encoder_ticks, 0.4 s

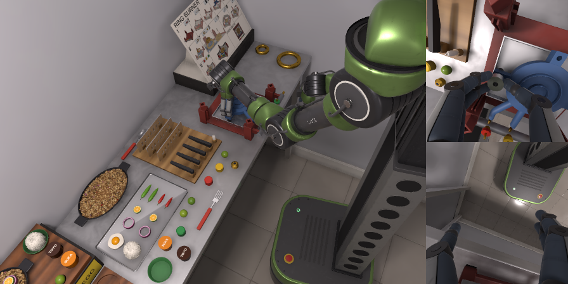R joints -3 -40 115 -42 -67 -92, 215 -283 867, 1 0 -100, -35 94 0, 126, tips 0 -74 145, 12 73 147, -12 73 146. L joints -39 27 63 25 -70 125, 505 -158 935, 0 16 -99, 1 -99 -16, 17, tips 0 18 145, 12 -16 146, -12 -17 146. Torso joints 786. Base. Camera 179 736 2011, 25 -54 -80, -95 -31 -9
2011,1589,3355,1568,1289,1000,126,0,-74,145,12,73,147,-12,73,146,1603,2351,2761,2327,1252,3471,17,0,18,145,12,-16,146,-12,-17,146,786,0,0,2048

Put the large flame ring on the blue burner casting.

2009,1590,3355,1568,1287,1001,126,0,-74,145,12,74,147,-12,74,146,1612,2433,2625,2373,949,2816,2,0,-5,134,12,0,140,-12,-1,140,786,0,0,2048
